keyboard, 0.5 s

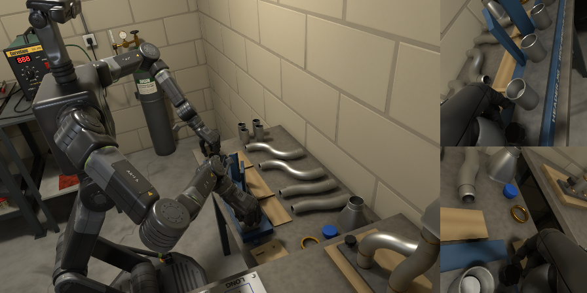R -14 814 805, 0 100 0, 91 0 -42, 26, tips 15 18 124, 15 76 125, 6 43 74, -10 40 66, -22 39 60. L -149 813 1214, 0 100 -1, -84 0 55, 36, tips 15 -18 125, 15 -95 127, 6 -43 74, -10 -40 66, -21 -39 60. Base. Camera 876, -7 53 84, 99 13 0

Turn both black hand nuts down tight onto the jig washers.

R> s1 q50 x1 L> d1 r1 w3 q44 x9 index -1 17 2
